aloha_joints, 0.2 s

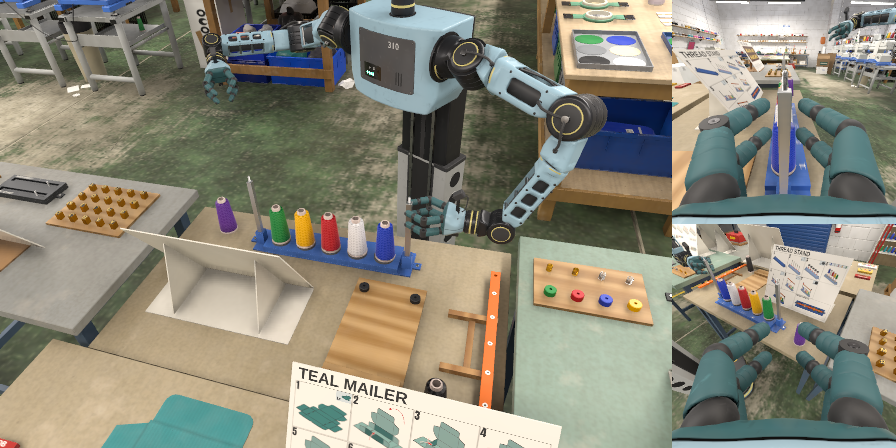R joints -40 62 50 83 134 -92 3, 364 -477 342, 43 81 -40, 88 -47 0, 28, tips 18 -22 131, 19 22 131, -19 22 131, -19 -22 131. L joints 46 87 -120 106 -147 -66 -86, 281 243 196, 49 -87 0, -87 -49 0, 28, tips 19 22 131, 19 -22 131, -19 -22 131, -19 22 131. Torso joints 832. Base. Camera 1031 845 968, -49 -59 -64, -73 68 -7
[0.808, 1.510, -2.092, 1.853, -2.564, -1.144, -1.503, 0.25, 0.019, 0.022, 0.131, 0.019, -0.022, 0.131, -0.019, -0.022, 0.131, -0.019, 0.022, 0.131, -0.693, 1.077, 0.874, 1.443, 2.341, -1.601, 0.051, 0.25, 0.018, -0.022, 0.131, 0.019, 0.022, 0.131, -0.019, 0.022, 0.131, -0.019, -0.022, 0.131, 0.832, 0.000, 0.000, 0.000]

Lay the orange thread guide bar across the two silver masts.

[0.796, 1.547, -2.098, 1.824, -2.587, -1.200, -1.482, 0.26, 0.019, 0.022, 0.131, 0.019, -0.022, 0.131, -0.019, -0.022, 0.131, -0.019, 0.022, 0.131, -0.693, 1.076, 0.875, 1.443, 2.341, -1.601, 0.051, 0.25, 0.018, -0.022, 0.131, 0.019, 0.022, 0.131, -0.019, 0.023, 0.131, -0.019, -0.023, 0.131, 0.832, 0.000, 0.000, 0.000]
